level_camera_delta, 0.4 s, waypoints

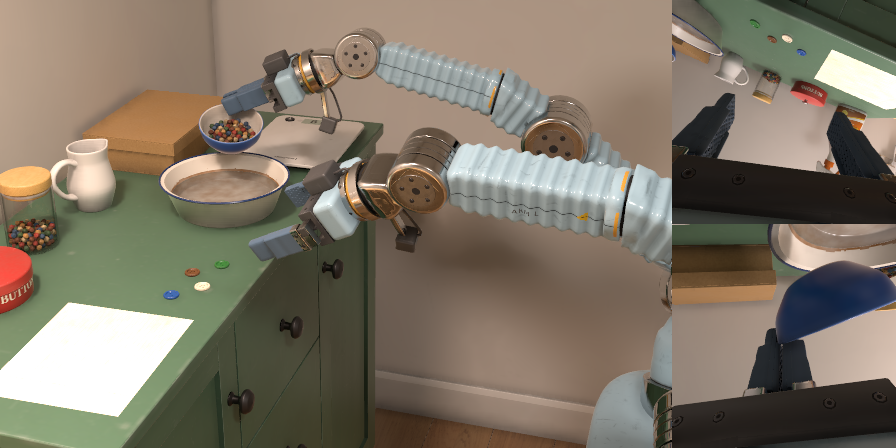R -171 576 1644, -90 40 15, -12 11 -99, 6. L -74 573 1202, -74 48 46, -38 26 -89, 94. Camera 717, -1 43 90, 100 1 0

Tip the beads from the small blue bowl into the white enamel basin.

R500501511506501502494 L500500500500500500500
